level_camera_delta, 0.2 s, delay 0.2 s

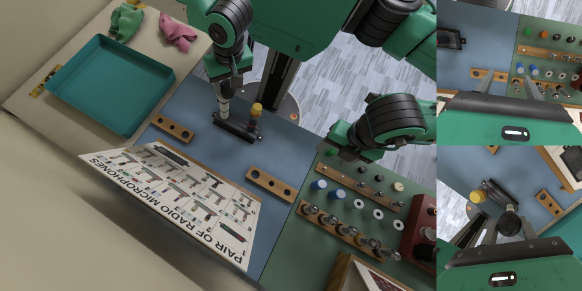R 8 477 344, -1 100 0, -94 -1 -34, 49. L 299 534 159, 0 100 -1, 84 0 -54, 67. Base. Camera 745, -4 94 33, 100 4 0

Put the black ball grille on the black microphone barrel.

R583507466500476500490 L500500500 B500500500
